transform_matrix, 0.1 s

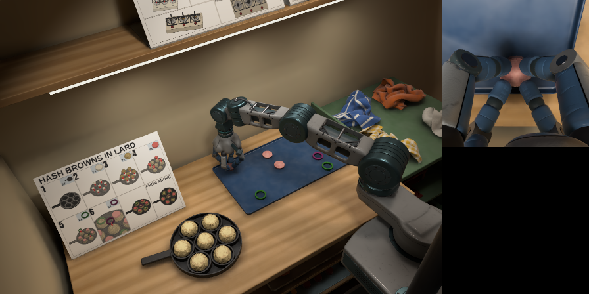R 709 259 29, 0 0 -100, 70 71 0, 21, tips 0 -19 158, 20 0 158, 0 21 158, -20 0 158. Base. Camera -227 685 1024, 69 -30 -66, -47 -88 -9
matrix: -0.709 0.705 0.004 0.709 0.705 0.709 -0.002 0.259 -0.005 0.001 -1.000 0.029; gripper: 0.021; thumb: 0.000 -0.019 0.158; index: 0.020 0.000 0.158; middle: 0.000 0.021 0.158; ring: -0.020 0.000 0.158
base: 0.000 0.000 0.000

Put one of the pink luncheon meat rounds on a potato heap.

matrix: -0.709 0.705 0.004 0.709 0.705 0.709 -0.002 0.259 -0.004 0.001 -1.000 0.036; gripper: 0.006; thumb: 0.000 -0.014 0.155; index: 0.011 0.000 0.154; middle: 0.000 0.012 0.154; ring: -0.011 0.000 0.154
